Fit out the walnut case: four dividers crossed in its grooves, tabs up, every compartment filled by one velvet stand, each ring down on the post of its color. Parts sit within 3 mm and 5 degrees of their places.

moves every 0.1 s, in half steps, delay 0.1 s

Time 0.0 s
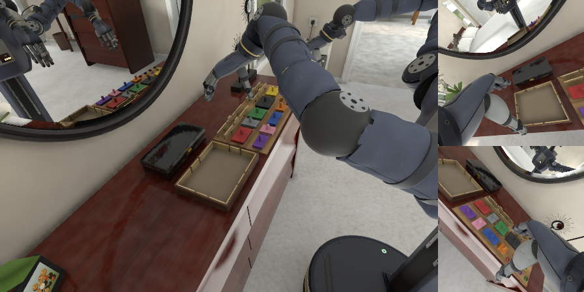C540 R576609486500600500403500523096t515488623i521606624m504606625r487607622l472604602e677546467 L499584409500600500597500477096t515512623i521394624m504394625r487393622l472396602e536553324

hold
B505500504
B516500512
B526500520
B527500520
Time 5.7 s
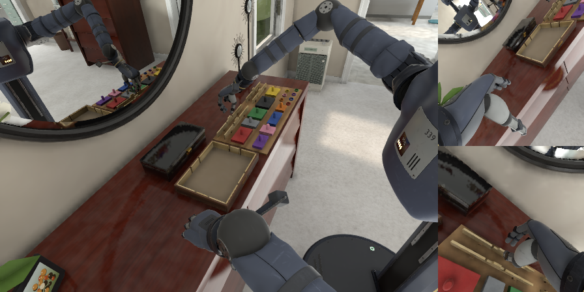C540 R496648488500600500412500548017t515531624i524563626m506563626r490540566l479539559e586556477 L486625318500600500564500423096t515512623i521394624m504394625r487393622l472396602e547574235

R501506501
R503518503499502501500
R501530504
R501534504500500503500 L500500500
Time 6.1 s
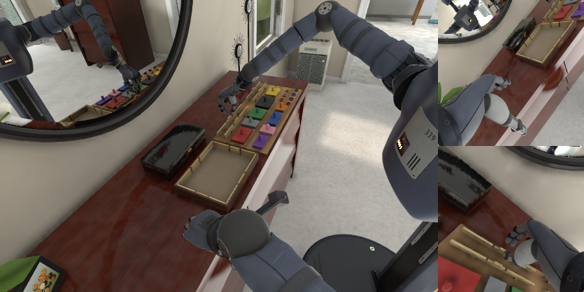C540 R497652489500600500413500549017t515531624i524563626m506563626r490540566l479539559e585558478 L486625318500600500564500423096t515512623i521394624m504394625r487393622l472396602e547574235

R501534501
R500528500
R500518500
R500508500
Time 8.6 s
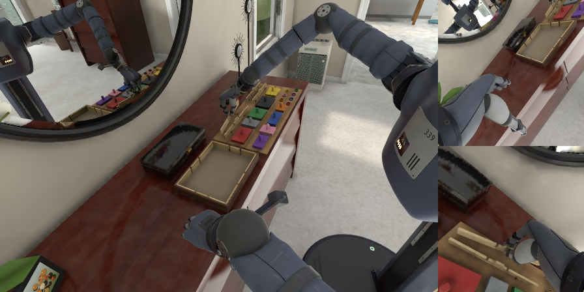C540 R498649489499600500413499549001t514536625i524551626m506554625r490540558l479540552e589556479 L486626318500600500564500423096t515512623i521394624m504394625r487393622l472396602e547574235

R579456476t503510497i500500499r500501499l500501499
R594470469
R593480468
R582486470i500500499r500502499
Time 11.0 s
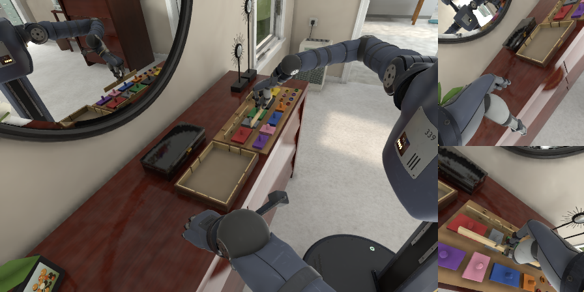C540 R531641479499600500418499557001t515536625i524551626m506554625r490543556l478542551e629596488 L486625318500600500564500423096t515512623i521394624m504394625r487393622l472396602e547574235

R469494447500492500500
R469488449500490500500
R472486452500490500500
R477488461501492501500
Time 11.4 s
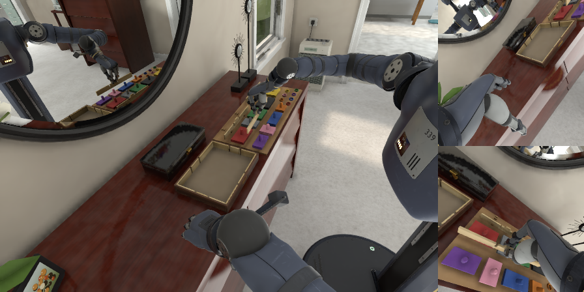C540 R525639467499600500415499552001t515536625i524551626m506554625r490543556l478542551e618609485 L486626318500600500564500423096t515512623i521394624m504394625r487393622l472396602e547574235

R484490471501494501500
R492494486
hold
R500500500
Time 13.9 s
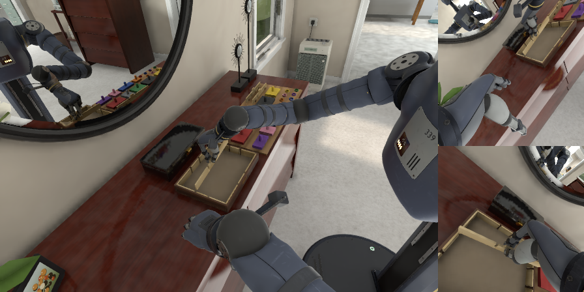C540 R478647409500600501415500553001t515537624i524551626m507554625r490543556l478542551e561626442 L486626318500600500564500423096t515512623i521394624m504394625r487393622l472396602e547574235

hold
R503504497504506504500
R504508496507510510500
R503510497505508506500e501502499
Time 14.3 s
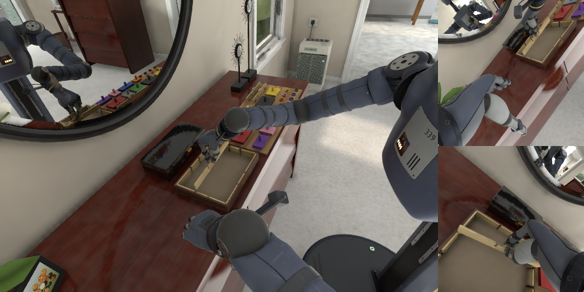C540 R479648409497600504417495556001t515537624i524551626m507554625r490543556l478542551e561627441 L486626318500600500564500423096t515512623i521394624m504394625r487393622l472396602e547574235

R500510500
R500510500503500500500
R500512497503500500500
R499510496501500499500
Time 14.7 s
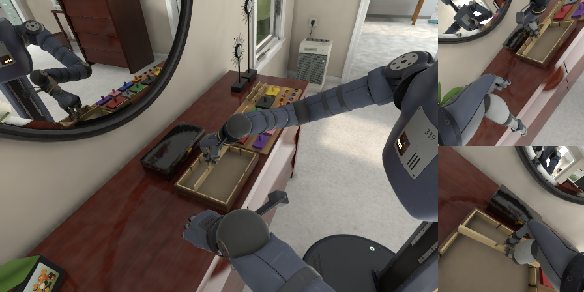C540 R479650409496600506418494557001t515537624i524551626m507554625r490543556l478542551e562627441 L486626318500600500564500423096t515512623i521394624m504394625r487393622l472396602e547574235

R499508496
R499508499
R499508499499500501500
R501508499497500503500
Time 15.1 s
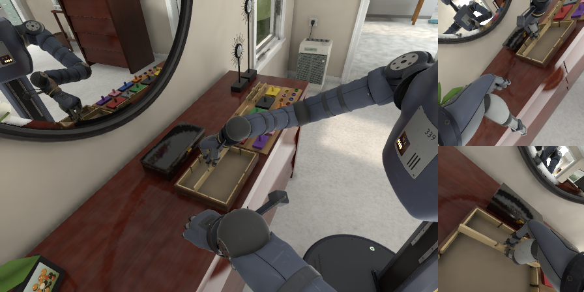C540 R479652409497600506418494557001t515537624i524551626m507554625r490543556l478542551e562628440 L486625318500600500564500423096t515512623i521394624m504394625r487393622l472396602e547574235

R501508499496500501500
hold
R499502499499500501500
hold
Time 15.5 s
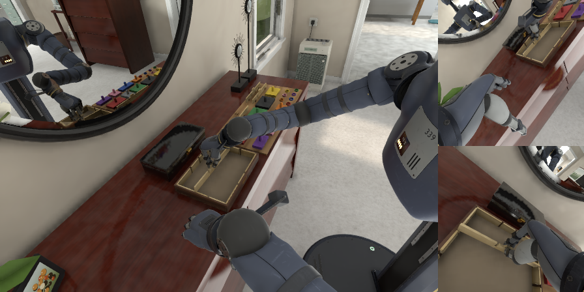C540 R479653409496600504418494558001t515537624i524551626m507554625r490543556l478542551e563629441 L486625318500600500564500423096t515512623i521394624m504394625r487393622l472396602e547574235

hold
R500492497504498499500
R499486496507498499500
R499482496509500497500t503510497m499495498
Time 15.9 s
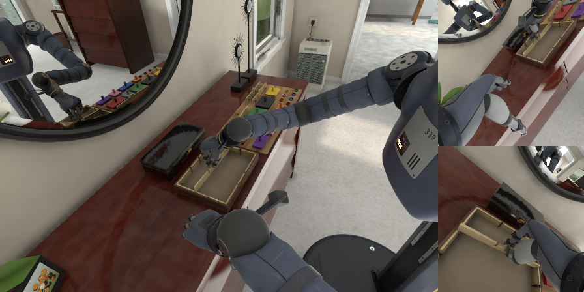C540 R479652409496600507418493557001t515537624i524552626m507554625r490543556l478542551e562628441 L486626318500600500564500423096t515512623i521394624m504394625r487393622l472396602e547574235

R502482496509500497500
R500482497510500499500
R500484500510500499500
hold
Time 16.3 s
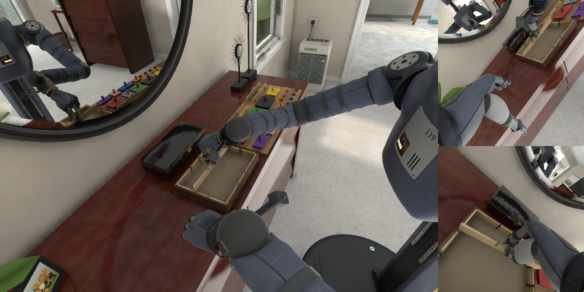C540 R479648408497599514418490556001t516537624i524552626m506553625r490543556l478542551e559625439 L486626318500600500564500423096t515512623i521394624m504394625r487393622l472396602e547574234

hold
hold
R501500501494496500500
R501500504490492501500
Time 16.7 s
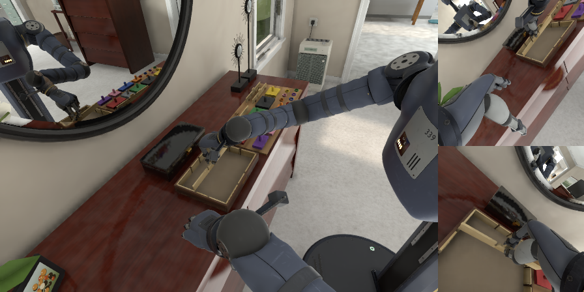C540 R479648408498599513417491555001t516537624i524552626m506553625r490543556l478542551e560625440 L486626318500600500564500423096t515512623i521394624m504394625r487393622l472396602e547574235

R501504504493494501500
R501508501
R499510499
R499512499503500500500
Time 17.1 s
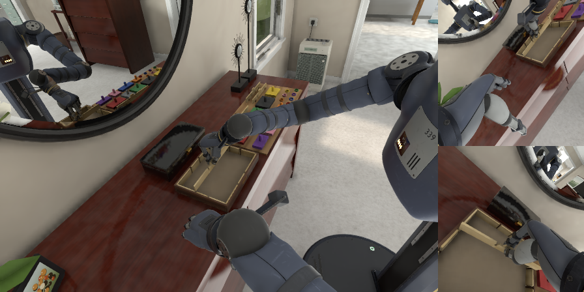C540 R479650409497600509416492554001t516537624i524552626m506553625r490543556l478542551e561627441 L486626318500600500564500423096t515512623i521394624m504394625r487393622l472396602e547574235

R499510496
R499508496
R499508499
R500508500499498501500
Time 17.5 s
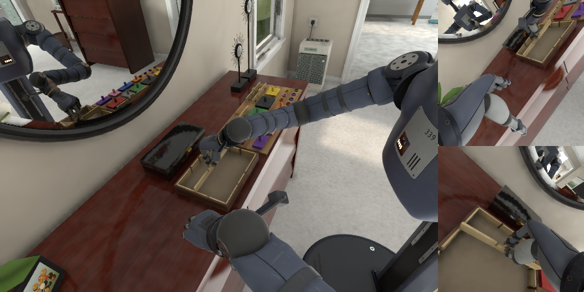C540 R479652409497599511416492553001t515537624i524552626m506553625r490543556l478542551e561627440 L486625318500600500564500423096t515512623i521394624m504394625r487393622l472396602e547574235

R501508501496498501500
R501508501496500501500
hold
hold
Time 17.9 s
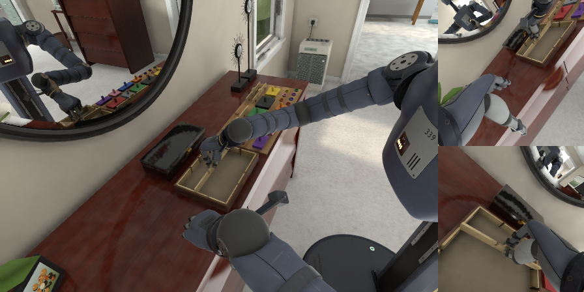C540 R479653409496600508416492553001t516537624i524552626m506553625r490543556l478542551e563628441 L486626318500600500564500423096t515512623i521394624m504394625r487393622l472396602e547574235

R501500501
hold
hold
R500504500
R500508500
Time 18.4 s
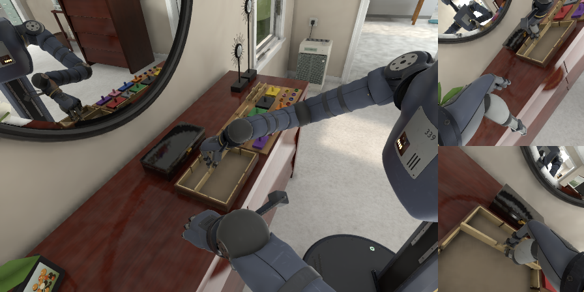C540 R479654409496600508416492553001t516537624i524552626m506553625r490543556l478542551e563629441 L486626318500600500564500423096t515512623i521394624m504394625r487393622l472396602e547574235

R500514500
R500516500499500501500
R501518501
R501516501
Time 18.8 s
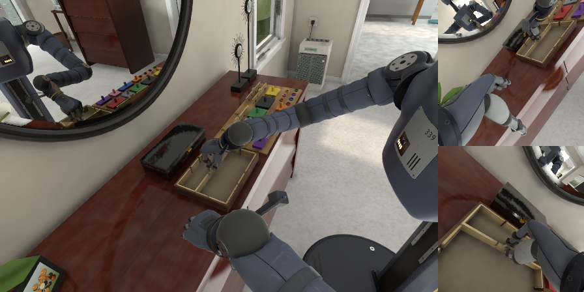C540 R479657409495600508416492553001t516537624i524552626m506553625r490543556l478542551e564630441 L486626318500600500564500423096t515512623i521394624m504394625r487393622l472396602e547574235

hold
R500502500
hold
Rt501510497i500499499
Rt501507498m500497499
R500500500t500502499i499500500m500499499
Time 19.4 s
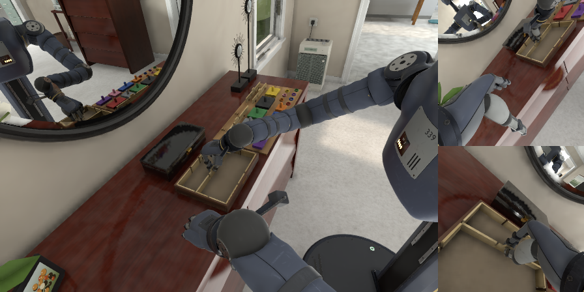C540 R479658409495600508416492553001t515537624i524552626m506553625r490543556l478542551e564630441 L486626318500600500564500423096t515512623i521394624m504394625r487393622l472396602e547574235

Rt500499500i500501500m500501500
R500498500t500498500i500503501m500502500
R501494499t501497500i501507501m500504500e496492504
R501480499t501496500m500505500
R501464504t500495500i499511499m500507500r500500503l500499501
